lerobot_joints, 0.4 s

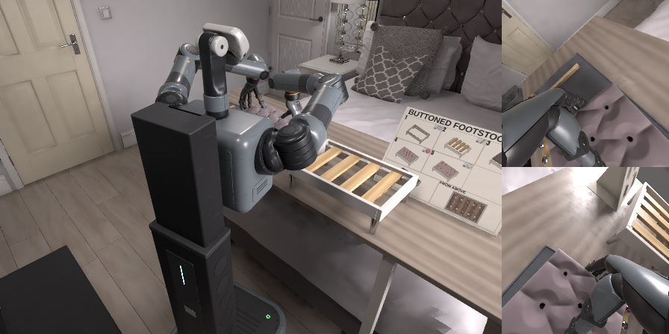R joints 101 22 -94 69 108 -86 168, 625 50 95, 12 44 -89, -25 -85 -46, 96, tips 17 -13 122, 30 110 122, 6 111 123, -18 110 120. L joints 102 55 -112 74 103 -74 109, 688 282 112, -10 -36 -93, -25 -89 37, 96, tips 17 13 122, 29 -108 123, 6 -109 124, -18 -108 121. Torso joints 621. Base. Camera -574 -516 767, 69 45 -56, 54 -84 -2
{"right_j1.pos": 101.2, "right_j2.pos": 22.3, "right_j3.pos": -94.1, "right_j4.pos": 68.6, "right_j5.pos": 107.8, "right_j6.pos": -85.6, "right_j7.pos": 168.4, "right_grip.pos": 100, "right_thumb_x.pos": 17.3, "right_thumb_y.pos": -13.0, "right_thumb_z.pos": 121.8, "right_index_x.pos": 29.5, "right_index_y.pos": 110.3, "right_index_z.pos": 121.7, "right_middle_x.pos": 5.6, "right_middle_y.pos": 111.3, "right_middle_z.pos": 123.3, "right_ring_x.pos": -18.3, "right_ring_y.pos": 109.9, "right_ring_z.pos": 120.1, "left_j1.pos": 101.9, "left_j2.pos": 54.6, "left_j3.pos": -111.7, "left_j4.pos": 74.2, "left_j5.pos": 102.9, "left_j6.pos": -74.1, "left_j7.pos": 108.9, "left_grip.pos": 100, "left_thumb_x.pos": 16.6, "left_thumb_y.pos": 13.1, "left_thumb_z.pos": 121.7, "left_index_x.pos": 29.3, "left_index_y.pos": -108.1, "left_index_z.pos": 122.5, "left_middle_x.pos": 5.6, "left_middle_y.pos": -109.2, "left_middle_z.pos": 123.9, "left_ring_x.pos": -18.1, "left_ring_y.pos": -107.8, "left_ring_z.pos": 120.8, "t1.pos": 620.8, "forward.pos": 0.0, "left.pos": 0.0, "turn_left.pos": 0.0}

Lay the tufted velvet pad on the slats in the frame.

{"right_j1.pos": 106.6, "right_j2.pos": 24.1, "right_j3.pos": -89.8, "right_j4.pos": 67.3, "right_j5.pos": 111.1, "right_j6.pos": -91.6, "right_j7.pos": 167.4, "right_grip.pos": 94, "right_thumb_x.pos": 17.0, "right_thumb_y.pos": -12.6, "right_thumb_z.pos": 121.7, "right_index_x.pos": 28.5, "right_index_y.pos": 96.4, "right_index_z.pos": 126.9, "right_middle_x.pos": 5.6, "right_middle_y.pos": 96.5, "right_middle_z.pos": 126.1, "right_ring_x.pos": -17.2, "right_ring_y.pos": 100.4, "right_ring_z.pos": 122.6, "left_j1.pos": 107.6, "left_j2.pos": 55.9, "left_j3.pos": -109.1, "left_j4.pos": 72.7, "left_j5.pos": 106.5, "left_j6.pos": -81.4, "left_j7.pos": 105.7, "left_grip.pos": 94, "left_thumb_x.pos": 16.8, "left_thumb_y.pos": 12.7, "left_thumb_z.pos": 121.9, "left_index_x.pos": 28.3, "left_index_y.pos": -98.5, "left_index_z.pos": 125.4, "left_middle_x.pos": 5.6, "left_middle_y.pos": -98.1, "left_middle_z.pos": 125.9, "left_ring_x.pos": -17.2, "left_ring_y.pos": -102.0, "left_ring_z.pos": 122.2, "t1.pos": 622.0, "forward.pos": 0.1, "left.pos": 0.0, "turn_left.pos": 0.0}
